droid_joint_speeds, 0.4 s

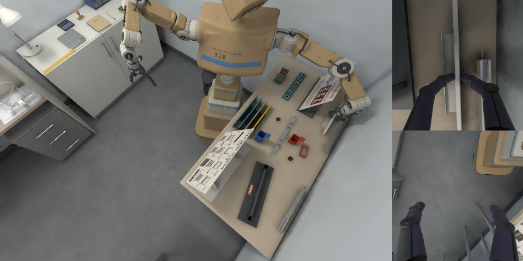R joints -14 130 10 107 -68 34 32, 316 -487 283, 0 0 -100, 0 100 0, 126, tips 0 -74 146, 0 74 147. L joints 78 72 -123 41 -64 18 -50, 178 736 24, -23 12 -97, 44 90 0, 8, tips 0 12 146, 0 -12 147. Torso joints 481. Base. Camera 934 25 1149, -39 -14 -91, -22 97 -5

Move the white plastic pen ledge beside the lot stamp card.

[0.00, 0.00, 0.00, 0.00, 0.00, 0.00, 0.00, 0.00, 0.000, 0.000, 0.000, 0.000, 0.000, 0.000, 0.00, 0.00, 0.00, 0.00, 0.00, 0.00, 0.00, 1.00, 0.000, -0.060, -0.036, 0.000, 0.084, -0.058, 0.000, 0.000, 0.000, 0.000]
